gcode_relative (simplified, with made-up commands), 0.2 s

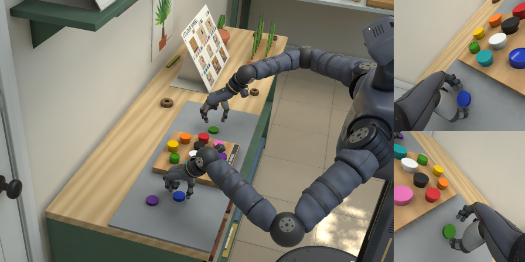R 597 -168 69, 0 0 -100, 94 33 0, 49, tips 15 15 124, 23 79 125, 6 79 125, -10 41 66, -21 39 59. L 605 257 37, -1 0 -100, -94 35 1, 50, tips 15 -14 124, 24 -79 126, 6 -79 125, -10 -40 66, -22 -39 60. Base. Camera 277 1460 1111, 19 -81 -55, -96 -27 7

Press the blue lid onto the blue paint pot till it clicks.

T1 G91 G1 X0.0 Y0.0 Z0.0 A0.0 B0.0 C0.0 S48.7
T2 G91 G1 X-0.2 Y-0.2 Z-11.1 A0.0 B0.0 C0.0 S49.8
